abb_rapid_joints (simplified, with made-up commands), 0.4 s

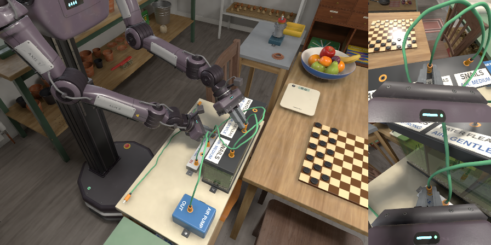R joints 19 -6 -32 47 -13 -15 0, 571 97 53, 55 53 -64, 69 -72 0, 12. L joints 17 -6 -6 69 -4 -37 -6, 690 94 174, 74 -20 -64, -26 -97 0, 12. Torso joints 929. Base. Camera 807 -545 835, -34 60 -73, 87 49 -1
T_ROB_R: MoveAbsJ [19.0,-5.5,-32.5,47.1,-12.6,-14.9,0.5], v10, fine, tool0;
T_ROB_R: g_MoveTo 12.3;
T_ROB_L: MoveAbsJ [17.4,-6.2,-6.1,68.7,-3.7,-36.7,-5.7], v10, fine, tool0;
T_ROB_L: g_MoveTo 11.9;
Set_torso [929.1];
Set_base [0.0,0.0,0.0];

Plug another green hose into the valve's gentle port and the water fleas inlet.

T_ROB_R: MoveAbsJ [21.5,-6.8,-32.5,40.8,-12.6,-13.5,0.1], v80, fine, tool0;
T_ROB_R: g_MoveTo 0.3;
T_ROB_L: MoveAbsJ [18.9,-6.2,-5.7,63.9,-4.0,-34.8,-5.6], v50, fine, tool0;
T_ROB_L: g_MoveTo 0.0;
